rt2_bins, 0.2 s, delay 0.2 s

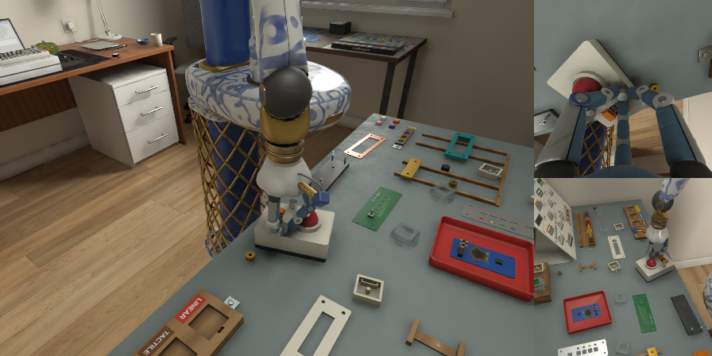R 364 -246 67, -1 0 -100, -56 -83 0, 12, tips 0 -15 147, 11 8 147, -11 7 146. Base. Camera 709 -555 480, -65 52 -56, 63 78 -2

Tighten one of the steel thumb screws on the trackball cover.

0 128 128 128 127 128 40 254 128 128 128 128 128 128 128 128 128 128 128 128
